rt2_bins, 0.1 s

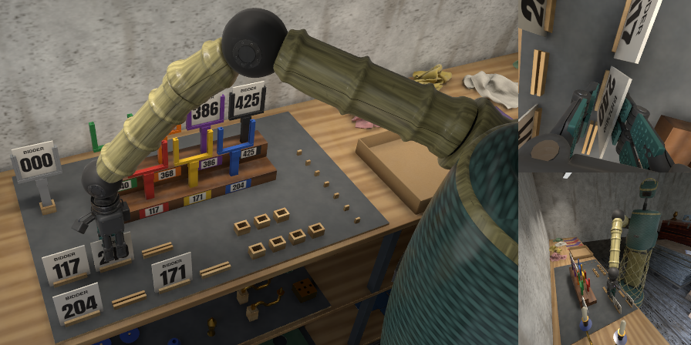R 845 29 81, 1 -1 -100, 85 -53 1, 29. Base. Camera 152 632 1121, 35 -67 -66, -85 -52 8

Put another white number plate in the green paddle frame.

0 128 128 128 128 128 128 250 128 128 128
